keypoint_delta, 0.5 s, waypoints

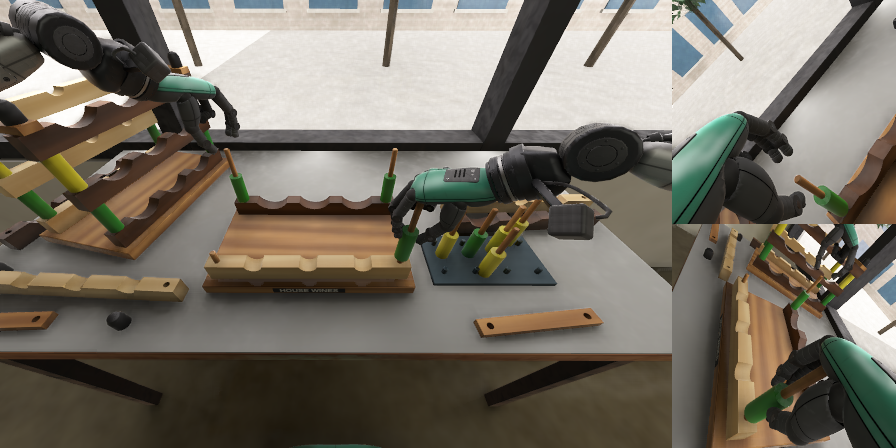R 122 285 264, -18 98 8, -88 -20 42, 19, tips 15 29 124, 24 63 126, 7 62 126, -10 43 56, -22 42 51. L -222 209 442, 10 98 16, -42 19 -88, 40, tips 15 -19 124, 23 -74 125, 6 -75 126, -10 -41 66, -22 -39 59. Base. Head 0 30. Camera 1187, 0 71 71, 100 0 0

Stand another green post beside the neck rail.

R500535502487496502514503489t503516495i499492497m500493497r500499500l501499501 L500500500501500505497501497t500500500i500500500m500500500r500500500l500500500 B500500500 E500500
